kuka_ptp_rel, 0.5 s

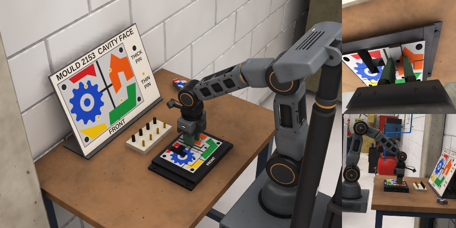R joints -6 2 125 0 53 6, 396 33 50, 1 0 -100, 0 -100 0, 21. Torso joints 384. Base. Camera -335 1098 1165, 48 -63 -62, -80 -60 -2

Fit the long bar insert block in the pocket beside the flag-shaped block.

PTP_REL {A1 -0.08, A2 -0.09, A3 0.08, A4 0.01, A5 0.01, A6 0.07}
GRIP(36.2)
